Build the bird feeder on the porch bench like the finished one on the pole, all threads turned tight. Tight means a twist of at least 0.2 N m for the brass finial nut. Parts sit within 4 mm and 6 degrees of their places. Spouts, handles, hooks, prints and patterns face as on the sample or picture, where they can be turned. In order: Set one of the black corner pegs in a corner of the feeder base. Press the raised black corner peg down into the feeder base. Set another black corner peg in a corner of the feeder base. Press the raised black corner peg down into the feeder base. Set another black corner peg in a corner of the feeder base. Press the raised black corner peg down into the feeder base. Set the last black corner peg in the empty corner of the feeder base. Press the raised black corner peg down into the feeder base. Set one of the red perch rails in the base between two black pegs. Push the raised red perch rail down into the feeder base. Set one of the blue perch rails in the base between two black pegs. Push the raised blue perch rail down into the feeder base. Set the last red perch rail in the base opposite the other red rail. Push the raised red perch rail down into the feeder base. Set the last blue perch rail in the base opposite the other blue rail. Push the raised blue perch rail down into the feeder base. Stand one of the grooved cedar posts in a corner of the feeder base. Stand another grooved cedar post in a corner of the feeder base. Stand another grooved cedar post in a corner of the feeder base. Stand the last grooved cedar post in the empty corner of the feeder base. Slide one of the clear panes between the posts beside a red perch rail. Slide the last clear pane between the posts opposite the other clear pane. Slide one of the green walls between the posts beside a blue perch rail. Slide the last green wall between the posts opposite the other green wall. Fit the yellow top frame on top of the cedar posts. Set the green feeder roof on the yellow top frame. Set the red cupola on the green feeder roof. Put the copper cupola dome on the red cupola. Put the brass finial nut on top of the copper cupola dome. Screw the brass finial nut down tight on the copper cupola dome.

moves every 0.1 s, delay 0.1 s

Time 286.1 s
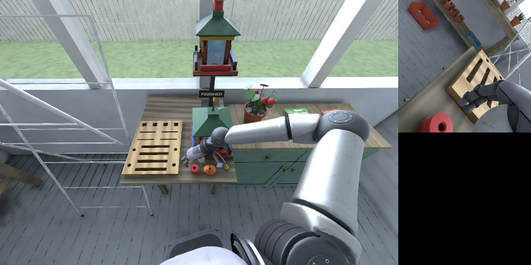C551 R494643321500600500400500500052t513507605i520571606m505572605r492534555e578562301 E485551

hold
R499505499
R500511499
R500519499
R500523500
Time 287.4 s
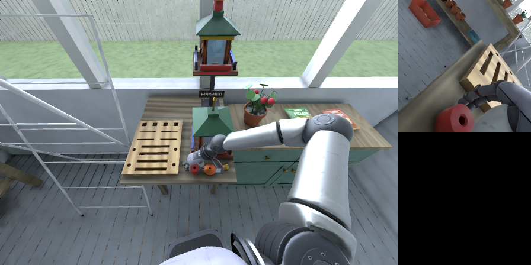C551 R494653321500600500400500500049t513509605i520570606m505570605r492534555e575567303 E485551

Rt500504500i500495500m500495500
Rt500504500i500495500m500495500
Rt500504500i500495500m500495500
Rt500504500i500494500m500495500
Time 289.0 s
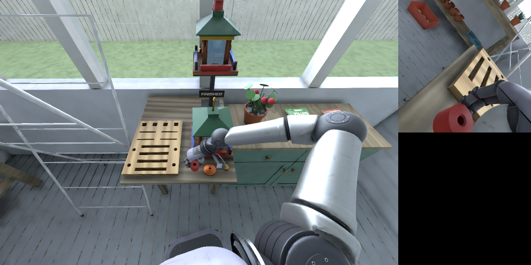C551 R495642321500600500400500500030t513516604i520559605m505558605r492534551e577563301 E485551

R504438509
R506438513t501511499i499493499m500496499r500500498e513489486
R509439518t501512498i499492499r500501498
R511441522t501514497i499491498m500495498
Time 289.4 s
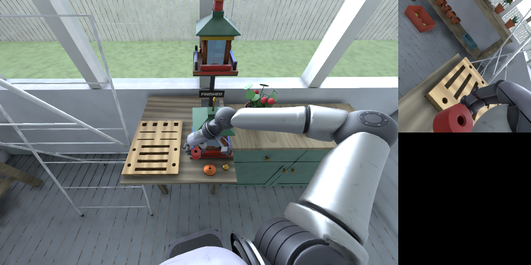C551 R496621325500600500400500500029t513516604i520559605m505558605r492534549e582557296 E485551

R514444527t501512497i499492498m500496498
R515446530t501509498i499493498m500497499r500501499
R516448533
R515449535i500494499
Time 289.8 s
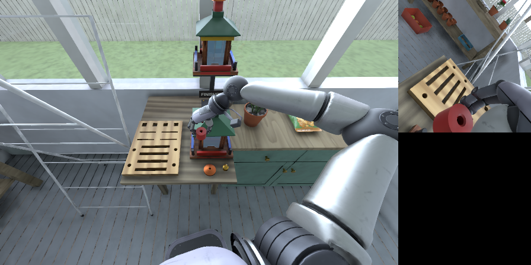C551 R502601335500600500400500500029t512516604i520559605m505557605r492536548e584554293 E485551

R515449536500499500500
R515450536
R515454538
R516461539t501512498i498493498m500496499e475491515
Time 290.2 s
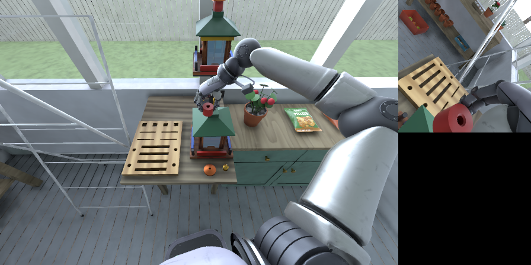C551 R508583348500600500400500499030t512516604i521559606m505557605r492536547e579549295 E485551

R516477537t502513498i498492498e476497516
R515493531t502514497m499495498
R510505520
R505510510
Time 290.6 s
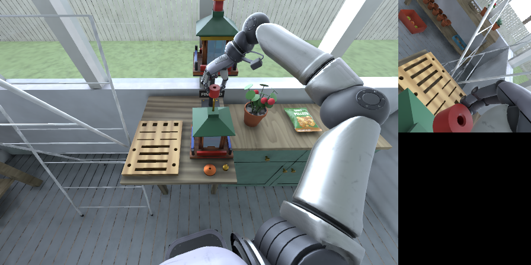C551 R513576361500600500400500499029t513517604i520559605m505557605r492536547e571546300 E485551

R501508503t501509499i500494499m500498500
hold
R499501499
hold
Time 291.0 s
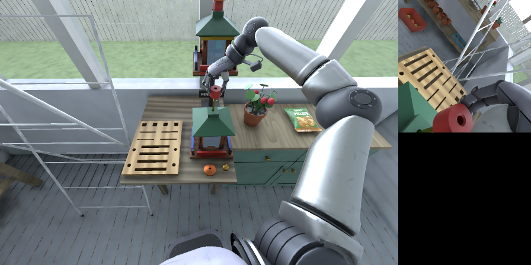C551 R514578363500600500400500499029t513516604i520559606m505557605r492536547e570548301 E485551

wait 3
R499499498
hold
R500499498
hold
hold
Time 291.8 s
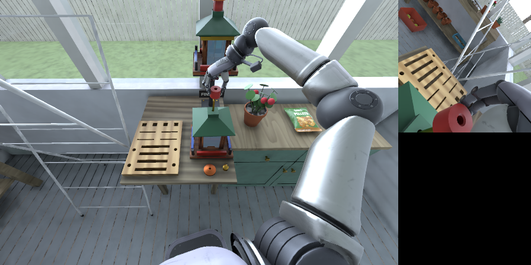C551 R514579362500600500400500499029t513516605i521559606m505557605r492536547e570548301 E485551

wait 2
R498500499499500499500
R498502500
R498503501
R498503501499500500500
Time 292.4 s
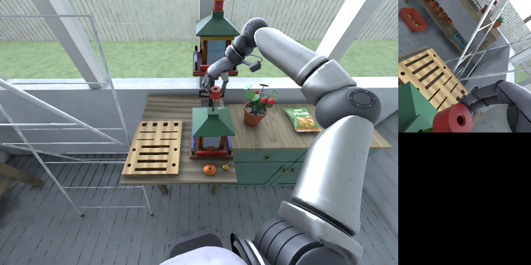C551 R514579362501600499400501499029t513516605i521559606m505557605r492536547e570548301 E485551

R498502500t500509498i498493498m501498499
R498502499
R499501499
R499502499
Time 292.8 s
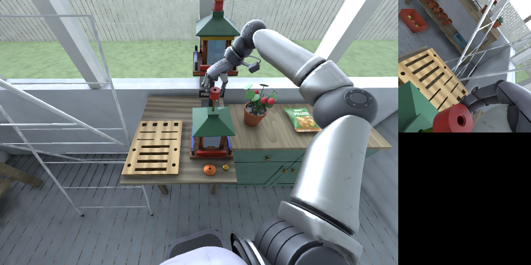C551 R514580363500600498400500499030t512516604i520559605m505557605r492536547e569548302 E485551

R500502499
R499503499
R499503499
R499503498
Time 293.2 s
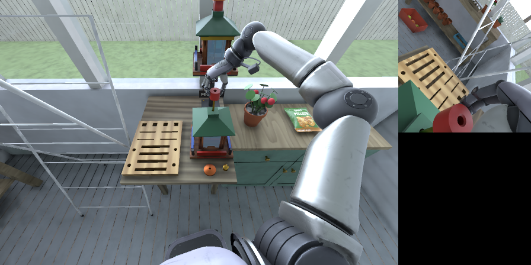C551 R514581363500600498400500499030t512516604i520559605m506557605r492536547e569548302 E485551

R500503498
R500503499
R499502499
R499501499
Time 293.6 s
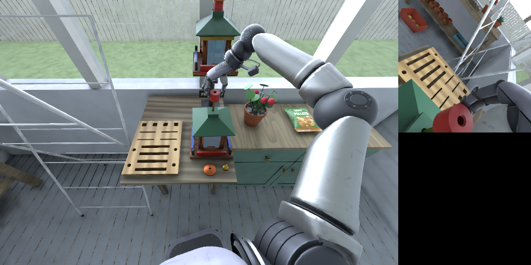C551 R514583363500600498400500499030t512516604i520559605m506557605r492536547e570549302 E485551

hold
hold
hold
R499504499
R499511499
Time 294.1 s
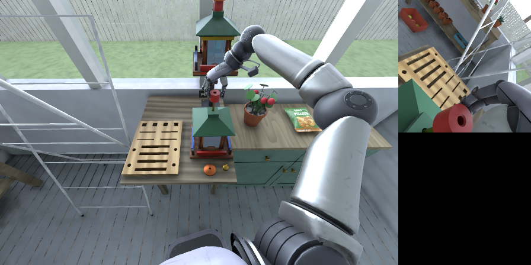C551 R514583363500600498400500499030t512516604i520559605m506557605r492536547e570549302 E485551

R499520499
R499525498
R499523498
R499519498
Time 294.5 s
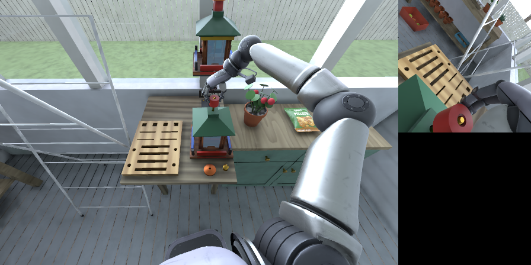C551 R514590363500600498400500499030t512516604i520559605m506557605r492536547e571551302 E485551

R499514499
R499510499
R499507499
R499505499
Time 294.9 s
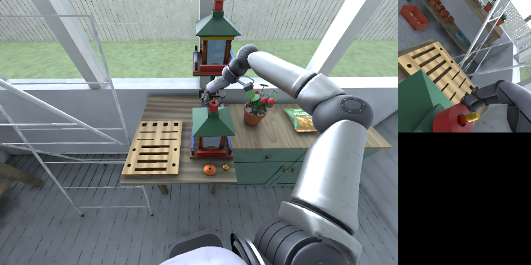C551 R514596363500600498400500499030t512516604i520559605m506557605r492536547e572553302 E485551

R499504499499500500500
R499503499
R499502499
hold
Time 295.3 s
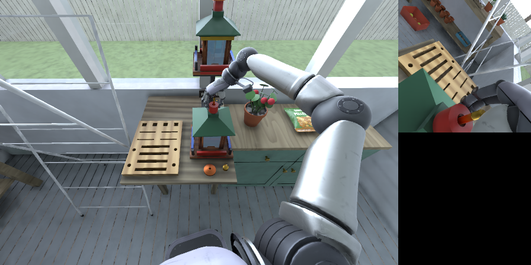C551 R514597363500600497400500499030t512516604i520559605m506557605r492536547e572554302 E485551

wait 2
Rt501507499i500495499m500499500
Rt500503500i500498500
Rt500499500i500501500m500501500
Rt500498500i499502500m500502500
Rt500497500i499503500m500504500
Rt500496500i500504500m500505500
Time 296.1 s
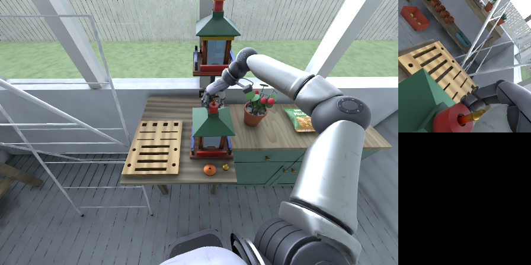C551 R514597363500600497400500499033t512515604i520561605m506559605r492536547e572554302 E485551

Rt500492500i500510500m500511500r500499504
Rt500494500m500510500
Rr500499505
Rr500499504
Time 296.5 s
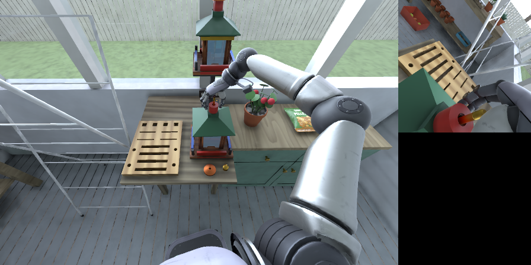C551 R514598363500600497400500499048t512508604i519569605m506568605r492535550e572554302 E485551

Rr500499504
hold
R500498499
R500493499
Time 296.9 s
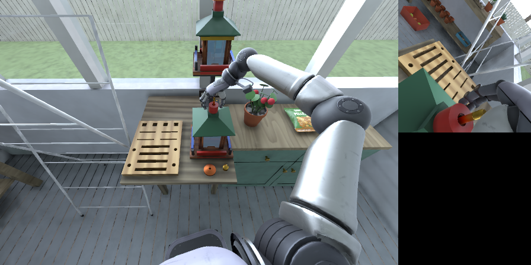C551 R514598363500600497400500499052t512507604i519571605m506571605r492534555e572554302 E485551

R500486499i501500500
R502475500
R504468500t501496500i500504500m500504500
R507467499t501491500i500509500m500509500
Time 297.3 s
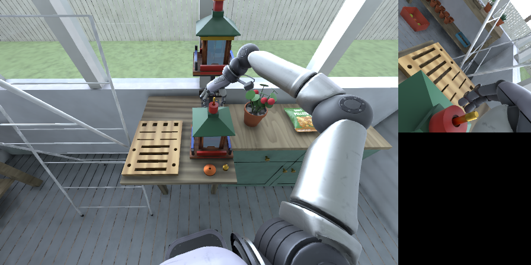C551 R514594363500600497400500499052t512507604i520571605m506571605r492534555e572552302 E485551

R507474494i500509500m500509500e504495496
R501487485
R493501474t500498500
R485515464
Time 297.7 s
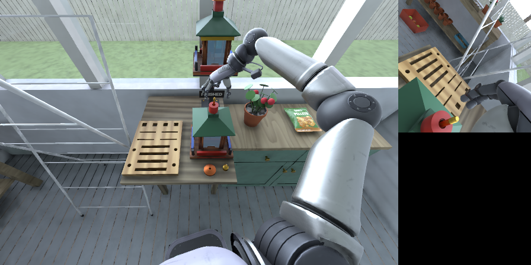C551 R516584361500600497400500499069t513499604i520580605m506580605r492534555e573550300 E485551

R480524457501500500500
R478531453
R479536453
R484540454
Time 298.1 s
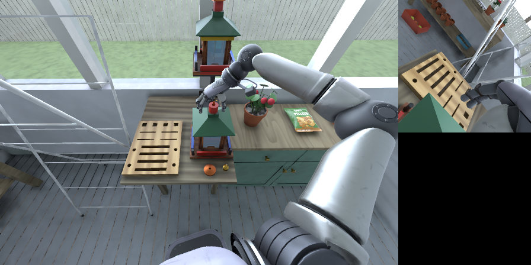C551 R510592348501600498400501499070t513498604i520581605m506581605r492534555e581552295 E485551

R489544456500500500500
R497547460
R503551464501500500500e519523486
R508554471
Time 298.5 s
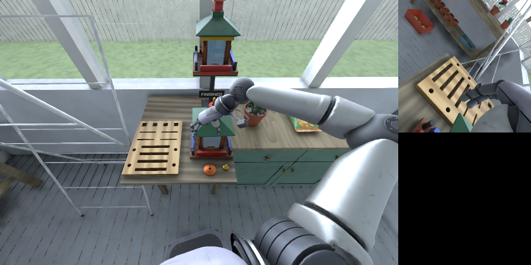C551 R506607332501600499400501499070t513498604i520581605m506581605r492534555e587556290 E485551

R511556477
R511557483
R510556488501500500500
R506550493
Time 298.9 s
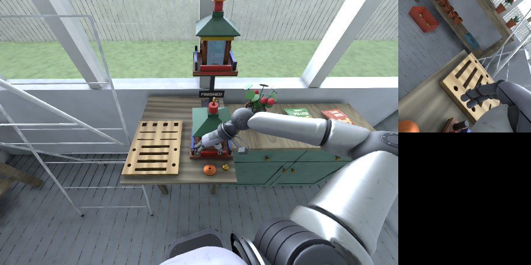C551 R510627324500600499400500500070t513498604i520581605m506581605r492534555e592564287 E485551

R504542496
R501532498
R500523499
R500513499
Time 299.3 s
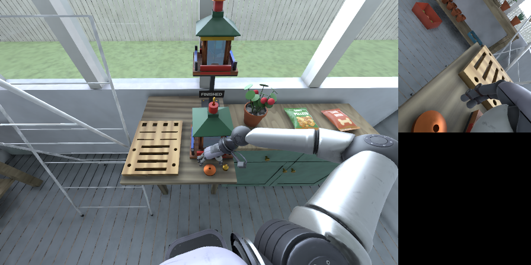C551 R512643322500600500400500499070t513498604i520581605m506581605r492534555e591568288 E485551

hold
hold
hold
R499505500
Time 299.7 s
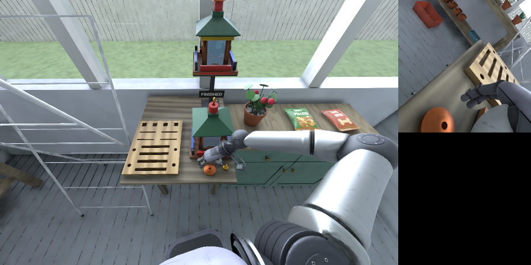C551 R512647322500600500400500499070t513498604i520581605m506581605r492534555e590568290 E485551

R499511500
R499518500
R499521500
R499520500500501501500
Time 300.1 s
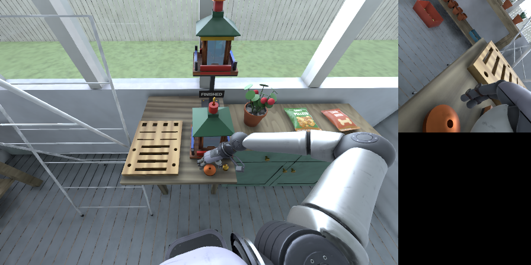C551 R512651322500600500400500500070t513498604i520581605m506581605r492534555e589569291 E485551

R499516499
R499509499
hold
hold
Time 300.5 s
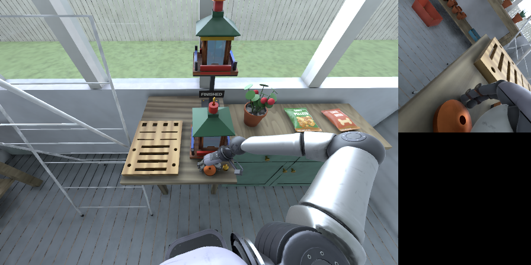C551 R512656322499600500400499500070t513498604i520581605m506581605r492534555e588571293 E485551

Rt500505500i500496500m500495500
Rm500494500
Rt500505500i500496500
Rt500505500i500496500m500495501
Rt500506500i500496500m500495501
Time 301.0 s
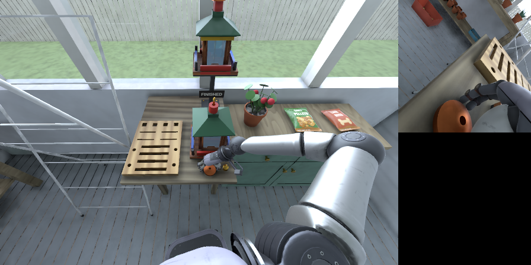C551 R512656322499600500400499500063t513501604i520577605m506576605r492534555e588571293 E485551

Rt500506500i500496500m500495500
Rt500505500i500495500m500495500
Rt500505500m500495500
Rt500501500i500499500m500495500
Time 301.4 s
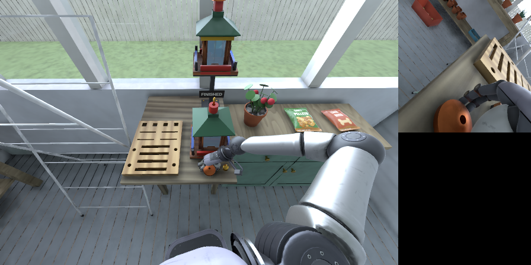C551 R512656322499600500400499500053t513507604i520572605m505572605r492534555e588571293 E485551

Ri500501500m500495500
Rt500503500i500499500m500499500
Rt500509500i499496500m500497500r500500499
Rt500515499i499493500m500495499r500500497
Rt501516499i499493500m500493499
R499499500t501516499i500492500m500492499
R499494500r500500498
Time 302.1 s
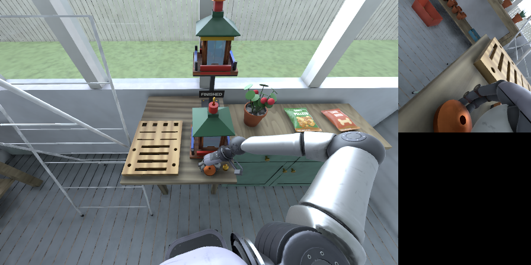C551 R512656322499600500400499500050t513508604i520571606m506570605r492534553e588571293 E485551

R499486500r500500498e504498495
R499471500500501500500t501515498i499492499r500500498e509496489
R499458500500503500500
R500446501500506500500r500500498
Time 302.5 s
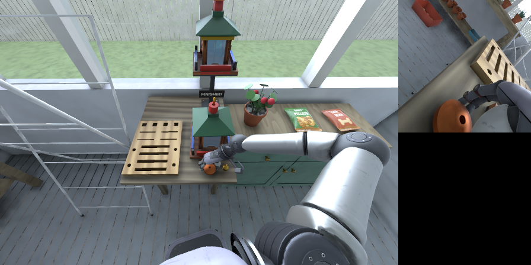C551 R512652322499600500400499501049t513509605i521571606m506570605r492534551e589570291 E485551

R500440502500509500500
R499437505500511500500
R499436508500511499500r500501499
R500437514500512499500
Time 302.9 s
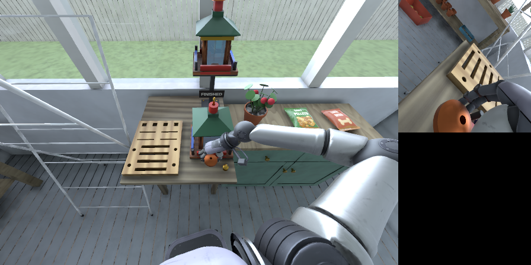C551 R512632323499600500401499510049t513508604i520570605m506570605r492534549e594566284 E485551

R500439519499512500500
R500442527500512500500r500501499
R500445531500511500500
R500446534500511500500
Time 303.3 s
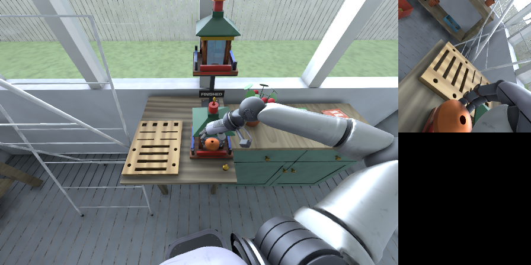C551 R512610329500600500403500525049t513508604i520570605m506570605r492535548e595561282 E485551

R500446536500512500500e486479511
R500447537500512500500
R500450538500512500500
R501456541500510500500
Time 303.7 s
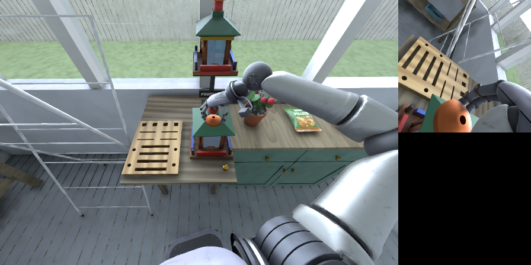C551 R513591342500600500408500538049t513508604i520570605m506570605r492536547e590553286 E485551

R503464543500509500500
R503481540
R503498533501503500500
R502510520
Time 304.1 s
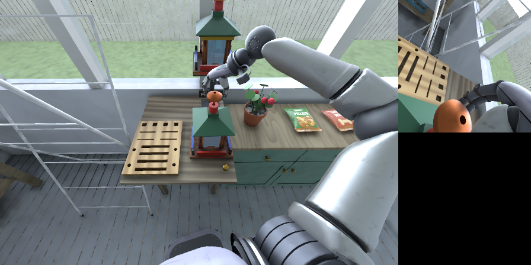C551 R514578357499600499412500548049t513508604i520570605m506570605r492536547e581546291 E485551

R501513509
R500509502
hold
hold
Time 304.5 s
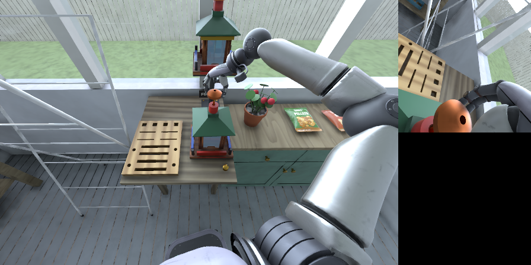C551 R514581362499600500413500549049t513508604i520570605m506570605r492536547e579546294 E485551

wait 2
R499500499
R499502499501500499500
R498503498502500499500
R498503498
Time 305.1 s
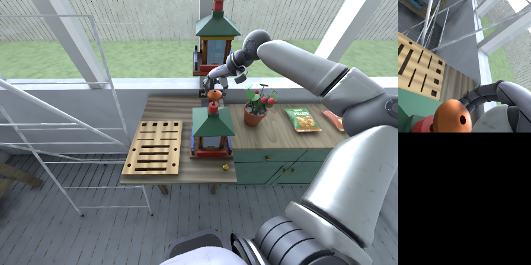C551 R514582363500600500413500549049t513508604i520570605m506570605r492536547e579547294 E485551

R499503499
R500504499
R499504499
R499504499
